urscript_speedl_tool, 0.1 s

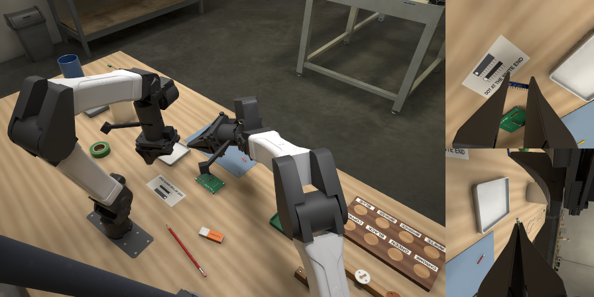R -106 581 641, -79 36 49, -39 -92 4, 2. L -227 620 632, 8 100 -4, 26 2 96, 22. Camera 700, -2 68 73, 100 3 0

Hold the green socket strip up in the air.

speedl(in_tool([-0.002, 0.003, -0.003, 0.00, 0.00, 0.00]), a=5) # right
rq_move(255) # right
speedl(in_tool([0.004, -0.003, 0.002, 0.00, 0.00, 0.00]), a=5) # left
rq_move(200) # left
